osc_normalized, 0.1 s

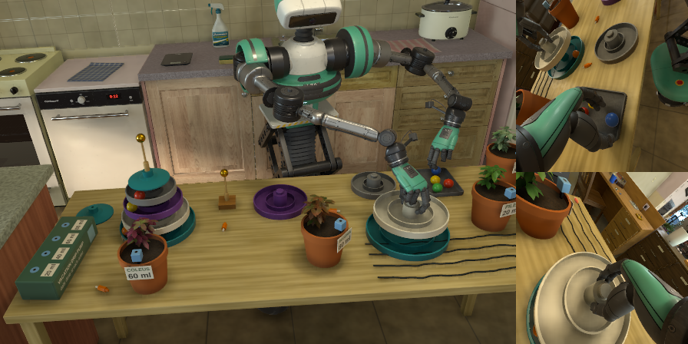R 645 119 109, -1 0 -100, 93 36 -1, 39, tips 15 18 124, 24 72 126, 6 73 125, -10 43 56, -22 41 50. L 374 402 65, -12 18 -98, -50 84 21, 56, tips 14 -11 124, 24 -82 125, 6 -82 125, -10 -40 66, -21 -39 60. Base. Camera 1609 -597 918, -83 21 -51, 27 96 -5

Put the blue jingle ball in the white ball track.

[0.006, -0.012, -0.020, 0.000, 0.000, 0.000, 0.49, 0.000, 0.000, 0.000, 0.000, 0.000, 0.000, 0.000, 0.000, 0.000, 0.000, 0.000, 0.000, 0.000, 0.000, 0.000, -0.006, -0.004, -0.064, 0.000, 0.000, 0.000, 0.06, 0.000, 0.000, 0.000, 0.000, 0.000, 0.000, 0.000, 0.000, 0.000, 0.000, 0.000, 0.000, 0.000, 0.000, 0.000, 0.000, 0.000, 0.000]
